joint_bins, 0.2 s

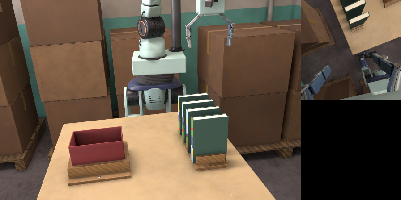R joints -32 6 1 108 0 66 33, 372 219 293, 0 0 -100, 0 -100 0, 138. Torso joints 438. Base. Camera 1434 -10 516, -93 -1 -38, 1 100 -6

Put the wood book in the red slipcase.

128 127 128 128 128 128 128 255 128 146 104 128
